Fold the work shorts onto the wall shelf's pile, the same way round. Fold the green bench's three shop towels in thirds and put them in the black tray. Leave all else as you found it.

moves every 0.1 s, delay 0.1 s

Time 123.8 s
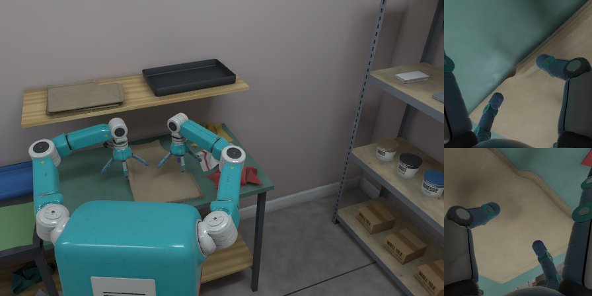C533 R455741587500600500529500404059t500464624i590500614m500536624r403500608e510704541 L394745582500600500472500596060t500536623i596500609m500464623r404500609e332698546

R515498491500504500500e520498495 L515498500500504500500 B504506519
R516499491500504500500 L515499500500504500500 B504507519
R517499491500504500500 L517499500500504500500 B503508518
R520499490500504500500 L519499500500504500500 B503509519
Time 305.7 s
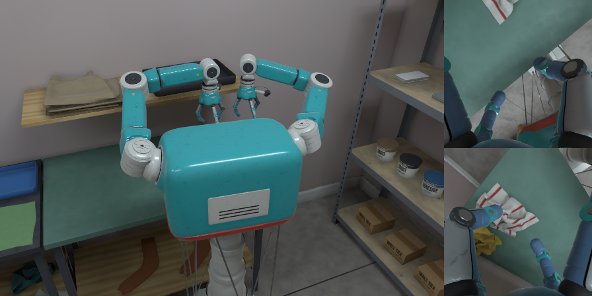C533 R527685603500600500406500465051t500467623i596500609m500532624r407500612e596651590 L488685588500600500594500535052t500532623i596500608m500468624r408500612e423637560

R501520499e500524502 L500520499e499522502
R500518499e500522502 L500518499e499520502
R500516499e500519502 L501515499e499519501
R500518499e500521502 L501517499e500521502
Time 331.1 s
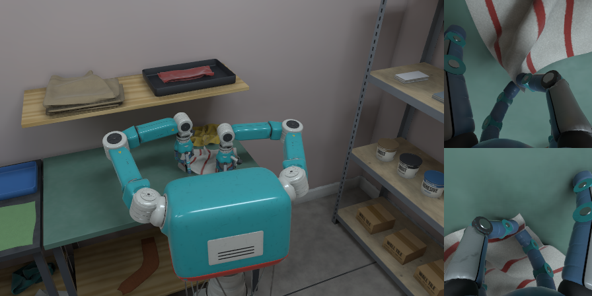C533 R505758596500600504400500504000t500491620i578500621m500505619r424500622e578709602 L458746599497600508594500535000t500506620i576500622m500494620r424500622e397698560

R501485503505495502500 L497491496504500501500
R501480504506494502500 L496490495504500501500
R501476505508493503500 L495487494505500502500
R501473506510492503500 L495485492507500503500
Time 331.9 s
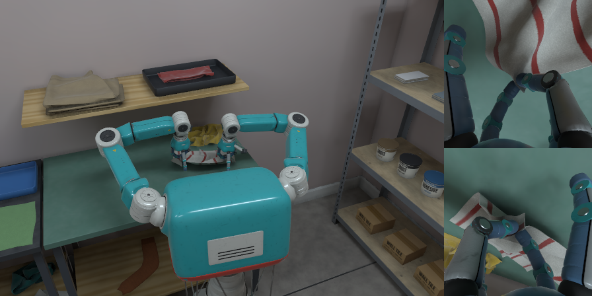C533 R505740602491596527402495483000t500491620i575500622m500505619r424500622e582699599 L454736596490596527594500535000t500506620i576500622m500494620r424500622e393691556

R497476507513493501500 L496482495512500505500
R497476508513494501500 L496481495512500505500
R497475508513494502500 L497482495511500505500
R497475507513494502500 L497482495511500505500
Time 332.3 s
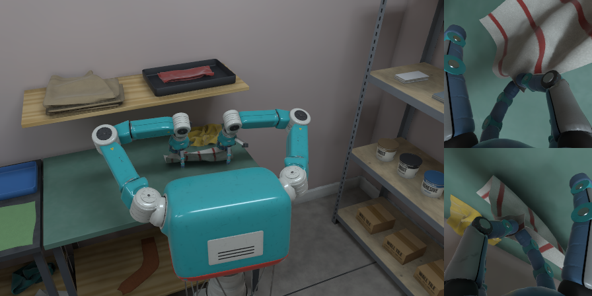C533 R504730606485588544404497473000t500491620i575500622m500505619r424500622e582694598 L452728594484588544594500535000t500506620i576500622m500494620r424500622e391686552

R497475507513495502500 L497480496512500505500
R497474507513496503500 L496477497512500504500
R497470507513497504500e504487494 L496473498513500504500
R497469507513498505500e503486493 L496470499513499505500
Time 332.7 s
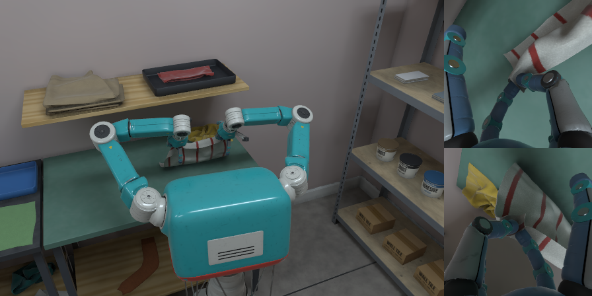C533 R502717611477576561406500466000t500491620i575500622m500504619r424500622e584688595 L450717594478576561594500535000t500506620i576500622m500494619r424500622e391680548

R496468506514499505500 L496469500513499506500e503479488
R497469506514500505500 L497469501513500506500e502475484
R498473505512500504500 L497472500512500504500e501481486
R498477505509500504500 L497477500510500503500e500489490
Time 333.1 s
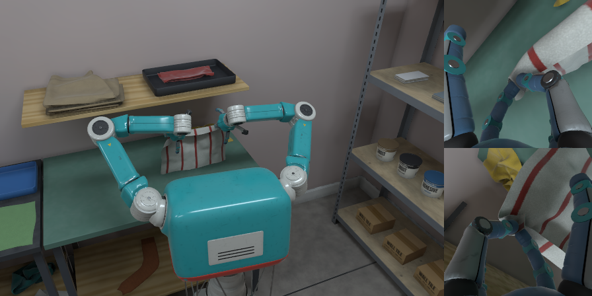C533 R500704614472561574406500465000t500491620i575500622m500504619r424500622e585683593 L448704595472561574594500535000t500506620i576500622m500494619r424500622e392671543

R498483504507500503500 L498483500507500503500
R499487502505500502500 L498488499505500502500
L499493499
R500497500 L499497499
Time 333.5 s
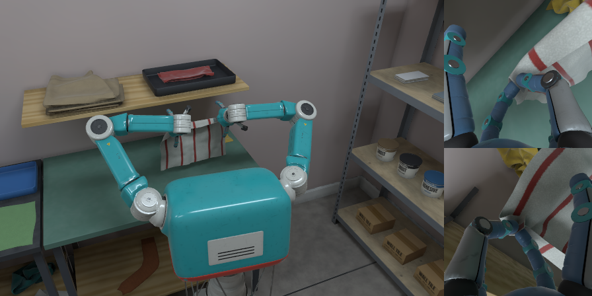C533 R500699615470554578407500464000t500491620i575500622m500504619r424500622e585682593 L447699595471554579594499535000t500507620i576500622m500494619r424500622e392669541

hold
hold
hold
hold
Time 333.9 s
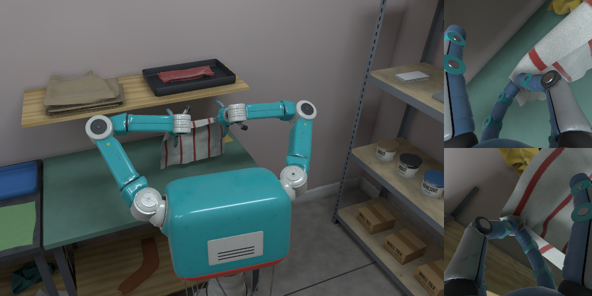C533 R500699615470554578407500465000t500491620i575500622m500504619r424500622e585682593 L447699595471554579594499535000t500506620i576500622m500494620r424500622e392669541

hold
hold
hold
hold
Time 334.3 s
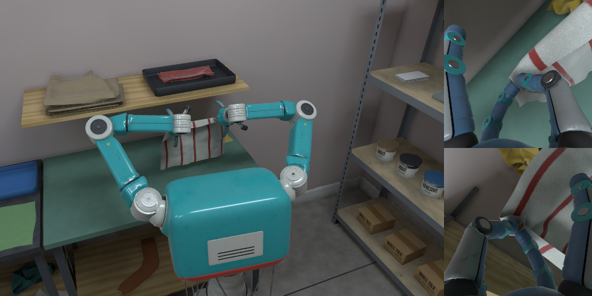C533 R500699615470555578407500465000t500491620i575500622m500504619r424500622e585682593 L447699595471554579594499535000t500506620i576500622m500494620r424500622e392669541

hold
hold
hold
hold
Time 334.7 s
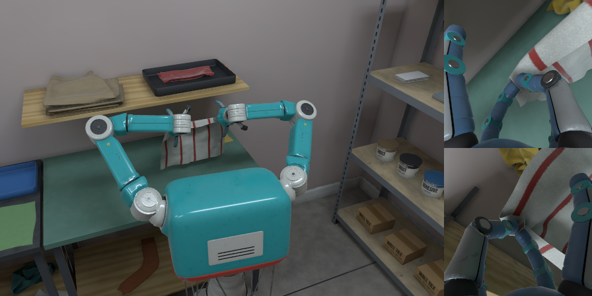C533 R500699615470555578407500465000t500491620i575500622m500504619r424500622e585682593 L447699595471554579594499535000t500506620i576500622m500494620r424500622e392669541

hold
hold
hold
hold
hold
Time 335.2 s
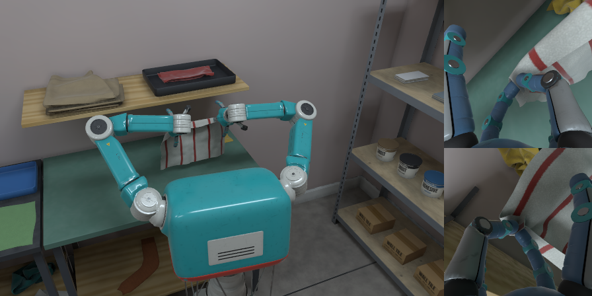C533 R500699615470555578407500465000t500491620i575500622m500504619r424500622e585682593 L447699595471554579594499535000t500506620i576500622m500494620r424500622e392669541

hold
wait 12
R499500502 L499500502
R498502506 L498502506499500500500
R497505509499500499500 L496505510
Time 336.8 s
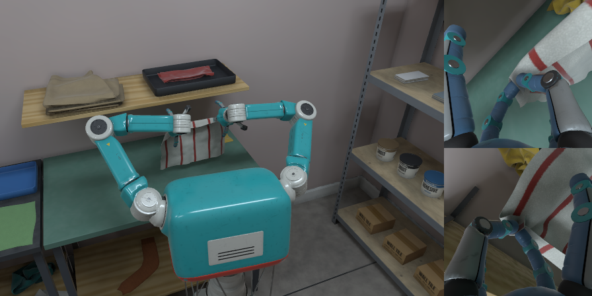C533 R499699617470555578406500465000t500491620i575500622m500504619r424500622e585682593 L447700596471555578594500535000t500506620i576500622m500494620r424500622e392670541

R496506512498500499500 L495506512499500500500
R495507515498500499500 L493507514498500499500
R495510515497501499500 L493509515497500499500
R498514507495500498500 L497513507495500498500
